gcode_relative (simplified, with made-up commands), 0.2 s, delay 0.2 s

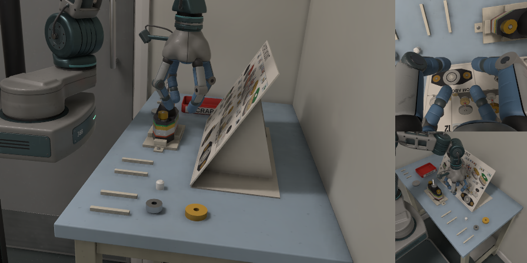R 418 -25 158, 0 1 -100, 82 57 0, 51, tips 0 -35 157, 36 0 158, 0 35 158, -35 0 157. Base. Camera 476 -888 430, -2 93 -37, 100 5 7

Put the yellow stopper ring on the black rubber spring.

G91 G1 X10.5 Y-44.2 Z-11.0 A0.4 B0.2 C0.1 S52.1
